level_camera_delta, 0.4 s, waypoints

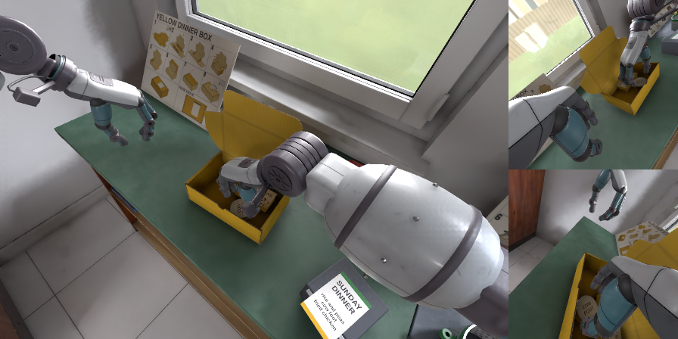R -7 507 331, 1 100 0, -67 1 75, 64, tips 21 16 153, 30 100 155, 6 100 154. L -269 403 438, 0 100 0, -85 0 -53, 30, tips 21 -33 153, 30 -83 155, 6 -83 155. Base. Camera 1347, 4 76 65, 100 -6 0

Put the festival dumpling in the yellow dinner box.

R500468500500500500499t500500500i500500500m500499500 L500500500t500500500i500500500m500500500 B500500500
